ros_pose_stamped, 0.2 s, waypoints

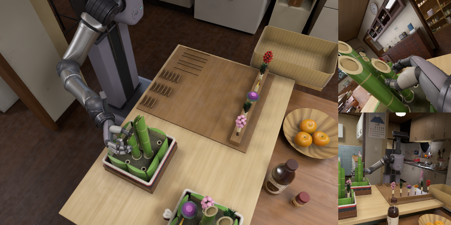R 441 -573 164, 99 14 -1, 14 -99 -1, 21, tips 12 22 104, 19 56 106, 5 56 105, -9 36 47. Base. Camera 733 -823 851, -29 48 -83, 89 46 -4
pose: {position: {x: 0.4407, y: -0.5727, z: 0.1636}, orientation: {x: -0.710, y: -0.045, z: -0.701, w: 0.054}}
gripper: {position: 0.0212}
thumb: {thumb_x: 0.0121, thumb_y: 0.0219, thumb_z: 0.1042}
index: {index_x: 0.0194, index_y: 0.0556, index_z: 0.1057}
middle: {middle_x: 0.0050, middle_y: 0.0559, middle_z: 0.1047}
ring: {ring_x: -0.0091, ring_y: 0.0365, ring_z: 0.0467}
base: {forward: 0.0000, left: 0.0000, turn_left: 0.000}

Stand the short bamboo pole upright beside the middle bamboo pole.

pose: {position: {x: 0.4407, y: -0.5726, z: 0.1636}, orientation: {x: -0.710, y: -0.045, z: -0.701, w: 0.054}}
gripper: {position: 0.0083}
thumb: {thumb_x: 0.0121, thumb_y: 0.0209, thumb_z: 0.1042}
index: {index_x: 0.0194, index_y: 0.0566, index_z: 0.1057}
middle: {middle_x: 0.0050, middle_y: 0.0569, middle_z: 0.1047}
ring: {ring_x: -0.0086, ring_y: 0.0361, ring_z: 0.0467}
base: {forward: 0.0000, left: -0.0001, turn_left: 0.000}
